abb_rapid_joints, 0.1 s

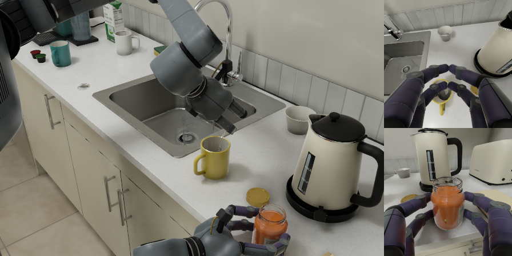R joints 4 31 -22 98 -109 17 -132, 710 -65 45, 81 55 -23, 56 -83 0, 63, tips 22 -41 176, 22 41 176, -22 41 176, -22 -41 175. L joints 109 37 -108 106 -117 100 16, 623 177 187, 45 53 -72, 67 -73 -12, 0, tips 22 9 175, 22 -7 175, -22 -9 175, -22 9 175. Torso joints 696. Camera 605 -676 691, -8 84 -53, 100 9 0
T_ROB_R: MoveAbsJ [3.8,31.1,-21.6,98.3,-108.9,17.0,-132.1], vmax, fine, tool0;
T_ROB_R: g_MoveTo 63.3;
T_ROB_R: Set_thumb [22.2,-41.3,175.7];
T_ROB_R: Set_index [22.1,41.2,175.6];
T_ROB_R: Set_middle [-22.1,41.3,175.6];
T_ROB_R: Set_ring [-22.1,-40.7,175.4];
T_ROB_L: MoveAbsJ [109.0,36.8,-107.7,106.4,-116.6,100.4,15.6], vmax, fine, tool0;
T_ROB_L: g_MoveTo 0.0;
T_ROB_L: Set_thumb [21.8,9.4,175.0];
T_ROB_L: Set_index [22.1,-7.2,175.4];
T_ROB_L: Set_middle [-22.1,-8.9,175.4];
T_ROB_L: Set_ring [-22.1,9.4,175.4];
Set_torso [696.0];

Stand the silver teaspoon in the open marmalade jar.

T_ROB_R: MoveAbsJ [3.8,31.1,-21.7,98.2,-108.8,17.0,-132.1], vmax, fine, tool0;
T_ROB_R: g_MoveTo 48.2;
T_ROB_R: Set_thumb [22.2,-23.2,171.7];
T_ROB_R: Set_index [22.1,14.4,168.8];
T_ROB_R: Set_middle [-22.1,14.6,168.8];
T_ROB_R: Set_ring [-22.1,-15.7,169.4];
T_ROB_L: MoveAbsJ [112.2,40.0,-105.0,109.4,-115.0,101.9,16.1], vmax, fine, tool0;
T_ROB_L: Set_thumb [21.8,8.0,174.3];
T_ROB_L: Set_index [22.1,-3.9,173.6];
T_ROB_L: Set_middle [-22.1,-5.0,173.7];
T_ROB_L: Set_ring [-22.1,5.8,173.9];
